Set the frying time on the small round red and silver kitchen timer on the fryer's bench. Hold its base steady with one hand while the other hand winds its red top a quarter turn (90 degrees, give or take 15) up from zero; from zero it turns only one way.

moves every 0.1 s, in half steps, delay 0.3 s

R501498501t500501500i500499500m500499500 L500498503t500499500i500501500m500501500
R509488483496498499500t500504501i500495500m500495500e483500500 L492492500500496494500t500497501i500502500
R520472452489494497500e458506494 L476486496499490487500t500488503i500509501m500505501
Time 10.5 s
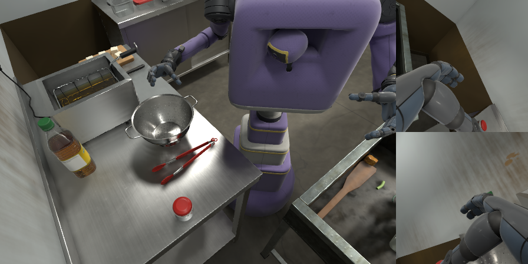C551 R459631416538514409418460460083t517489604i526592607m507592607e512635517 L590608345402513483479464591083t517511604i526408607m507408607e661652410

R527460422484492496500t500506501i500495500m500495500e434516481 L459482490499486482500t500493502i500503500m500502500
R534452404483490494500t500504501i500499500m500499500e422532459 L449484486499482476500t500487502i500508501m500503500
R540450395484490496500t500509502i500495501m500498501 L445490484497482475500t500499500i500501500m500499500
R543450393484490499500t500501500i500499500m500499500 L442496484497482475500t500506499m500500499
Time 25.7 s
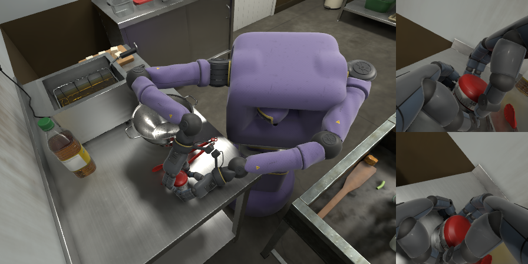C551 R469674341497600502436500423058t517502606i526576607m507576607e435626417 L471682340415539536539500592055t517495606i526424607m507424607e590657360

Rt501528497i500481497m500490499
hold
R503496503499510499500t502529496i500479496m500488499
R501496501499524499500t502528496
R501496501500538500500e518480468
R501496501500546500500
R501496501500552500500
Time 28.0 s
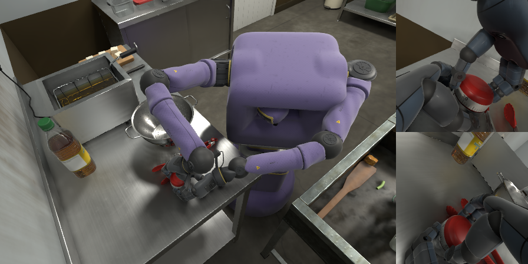C551 R469674341502600503421500561054t516505606i526574606m507574606e456613391 L471682340415539536539500592055t517495606i526424607m507425607e590657359

hold
Rt503520498i500486498m500492499 Lt502479498i500515498m500508499
R503492503t501506500i500496500m500498500 L504496504t501494500i500504500m500502500
R503490503t500499500i500501500m500501500 Lt500501500i500499500m500499500
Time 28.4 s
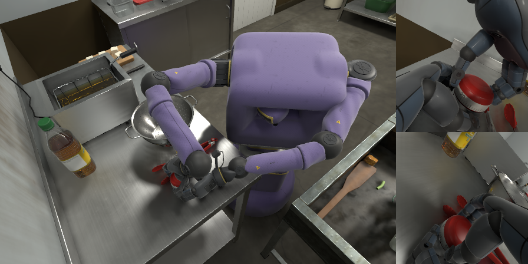C551 R469674341503600503425500567054t517505606i526574606m507574606e456613391 L471682340415539536539500592055t517495606i526424607m507424607e590657359

R501484501t500497500i500503500m500503500 L507496501t500503500i500497500m500497500
R501470501t500495500i500506500m500506500e513480499 L513492499t500505500i500495500m500495500
R501456501t501490500i500513500m500513500e517468503 L521488496t500514499i500484500m500486500
R501438501i500510500m500511500e517466506 L538480487t500513498i500486500
R500424500t500495500m500506500e514470509 L555474479i500491500
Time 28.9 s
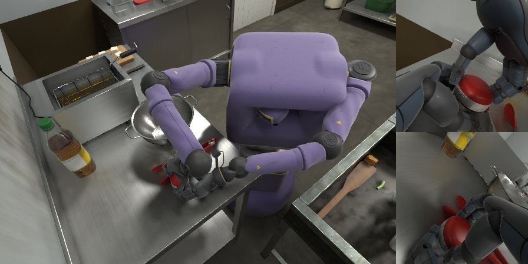C551 R469673341503600503425500567059t516502606i526576607m507576607e456612391 L472682340415539536539500592060t517497606i526422607m507422607e591657359

R500418500e520464509 L568466475
R500420500e533452507 L575464473500502500500t500501500
R501432501e537454506 L571466475
R501448501e531466503 L557472480
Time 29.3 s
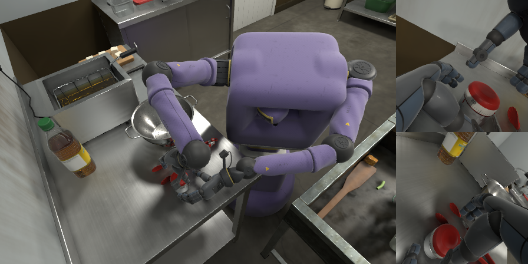C551 R468661341503600502426501567079t517493605i526588607m507588607e459605393 L479678336415539535539500592083t516510604i526409607m507409607e599656354

R501472501e518484499 L533484490
hold
R500498503
hold
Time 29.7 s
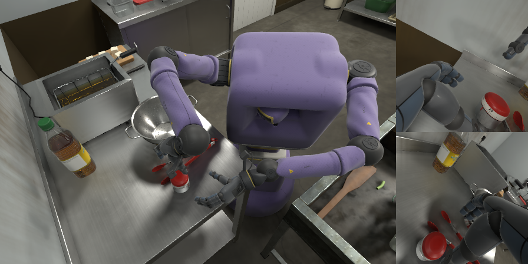C551 R468647340503600503426500567080t517492605i526588607m507588607e465595396 L493672331415539536539500592083t516512604i526408607m507408607e613650348

hold
hold
hold
hold
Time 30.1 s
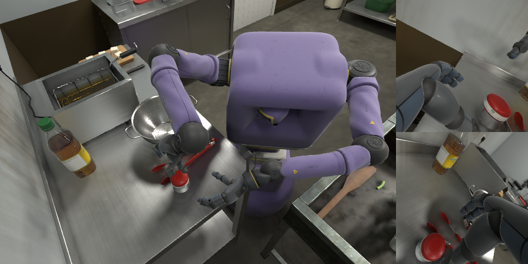C551 R468645340503600503426501567080t517492605i526588607m507588607e466594396 L495671330416539536539500592083t516511604i526408607m507408607e614649348

hold
hold
hold
hold
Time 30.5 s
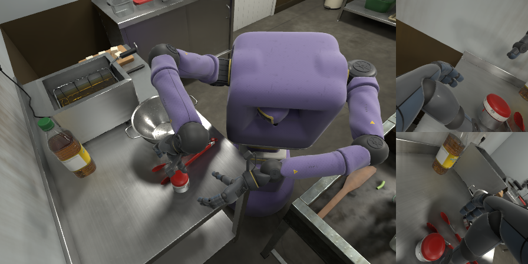C551 R468645340503600503426500567080t517492605i526588607m507588607e466594396 L495671330416539536539500592083t516511604i526408607m507408607e614649348

hold
hold
hold
hold
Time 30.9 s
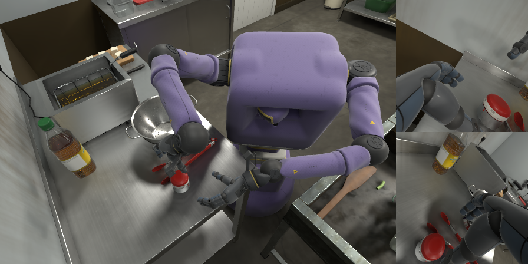C551 R468645340503600503426500567080t517492605i526588607m507588607e466594396 L495671330416539536539500592083t516511604i526408607m507408607e614649348

done
